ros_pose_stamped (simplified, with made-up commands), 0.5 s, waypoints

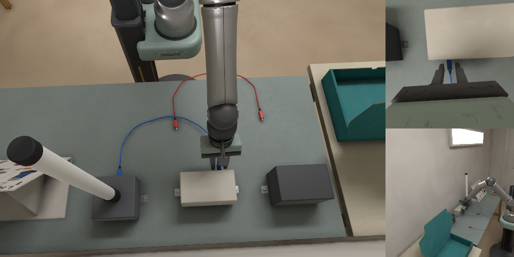R 159 -562 59, 1 -33 -94, -100 -3 0, 27. Base. Camera 70 -764 857, 2 38 -93, 100 -5 0
pose: {position: {x: 0.1587, y: -0.5625, z: 0.0587}, orientation: {x: 0.709, y: -0.685, z: 0.122, w: 0.116}}
gripper: {position: 0.0266}
base: {forward: 0.0000, left: 0.0000, turn_left: 0.000}

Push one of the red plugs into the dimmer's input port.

pose: {position: {x: 0.1164, y: -0.4965, z: 0.0754}, orientation: {x: 0.715, y: -0.679, z: 0.119, w: 0.114}}
base: {forward: -0.0002, left: 0.0000, turn_left: 0.000}
